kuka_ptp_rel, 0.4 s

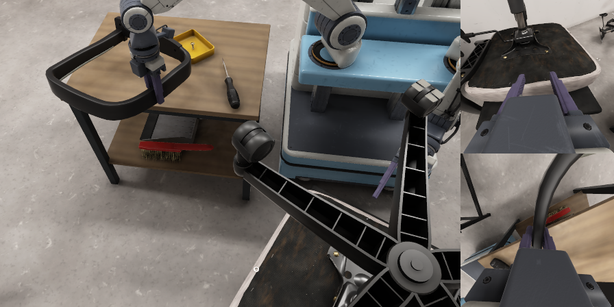R joints 66 39 82 2 60 -35, 487 -644 599, 3 1 -100, -54 -84 -2, 18. L joints -29 48 145 0 -78 0, 679 -39 526, 79 -45 -42, -49 -87 0, 50. Torso joints 324. Camera 1136 -346 1288, -58 -9 -81, -14 99 -1

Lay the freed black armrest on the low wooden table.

R: PTP_REL {A1 5.57, A2 6.83, A3 -11.03, A4 0.32, A5 4.29, A6 8.27}
R: GRIP(0.0)
